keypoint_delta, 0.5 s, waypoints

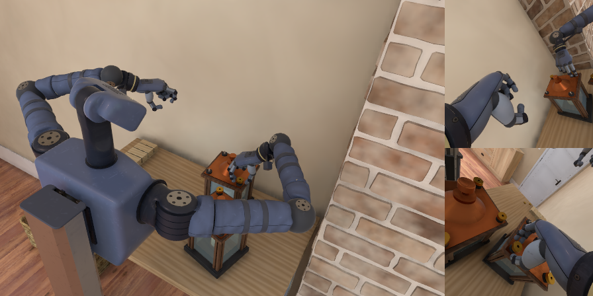R 134 919 1014, -5 100 1, -96 -5 28, 33, tips 15 23 124, 24 71 125, 6 71 126, -10 40 66, -21 39 59. L -151 713 1167, 46 88 11, -85 47 -22, 18, tips 17 -24 106, 17 -70 108, 6 -44 74, -10 -40 66, -21 -39 60. Base. Camera 1994, 4 61 79, 100 -7 0

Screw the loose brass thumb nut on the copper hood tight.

R500500505505500522495500466t500499500i500500500m500500500r500500500l500500500 L500500501504498501496502499t500501500i500499500m500500500r500500500l501500499 B500500500
